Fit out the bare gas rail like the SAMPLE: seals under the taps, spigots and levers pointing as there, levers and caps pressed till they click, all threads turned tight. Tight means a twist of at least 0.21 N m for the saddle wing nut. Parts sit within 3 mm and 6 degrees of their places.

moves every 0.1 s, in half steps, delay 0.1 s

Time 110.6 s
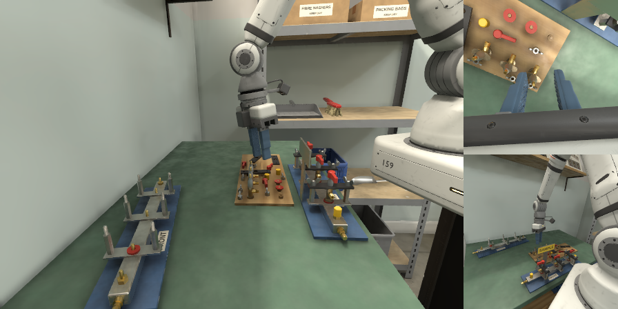C518 R519550397516599497540491409033e563416387

R534510532508540493500
R524510523506532494500
R516508516504522495500
R509508509503514498500
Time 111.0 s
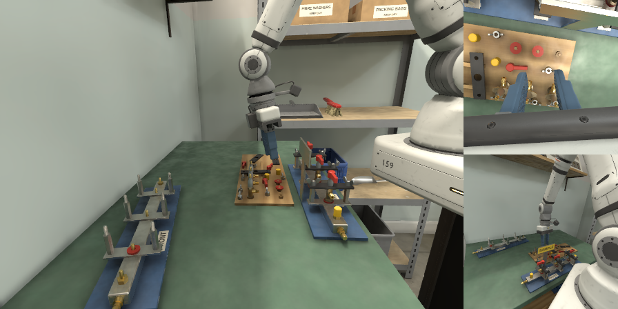C518 R526552404519598497513494401033e564416391

R505506504502508499500
hold
hold
R500500500502500499500
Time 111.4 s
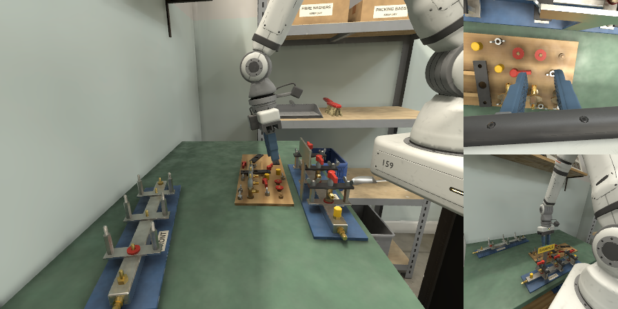C518 R527553405519598497508495400033e564417392

hold
hold
R502510499
R506520499
